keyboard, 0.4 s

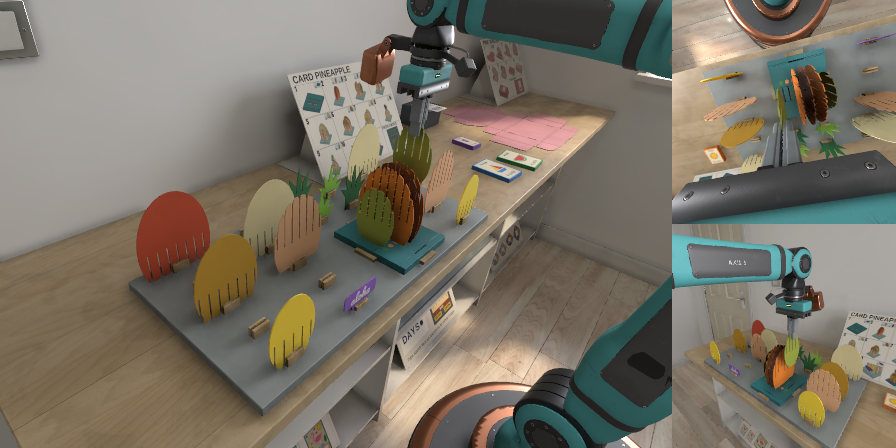R 175 268 788, 0 100 -1, -65 -1 -76, 1. Camera 520, 3 53 84, 100 -6 0

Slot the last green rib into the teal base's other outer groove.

> f54 s1 x1
